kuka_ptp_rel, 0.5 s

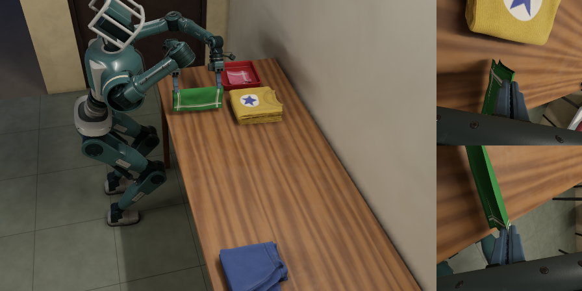R joints 129 8 -110 116 -55 97 96, 294 -97 143, -2 -55 -83, -5 -83 55, 2. L joints 99 11 -91 74 -65 64 58, 505 -100 140, -1 -54 -84, -3 -84 54, 2. Torso joints 256. Base. Camera 34 -1677 1384, 21 67 -71, 97 -25 5

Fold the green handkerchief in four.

R: PTP_REL {A1 -1.00, A2 -3.42, A3 6.92, A4 -6.50, A5 1.07, A6 -5.13, A7 0.21}
R: GRIP(0.0)
L: PTP_REL {A1 5.99, A2 5.57, A3 -2.77, A4 3.68, A5 -0.49, A6 10.83, A7 1.33}
L: GRIP(0.0)
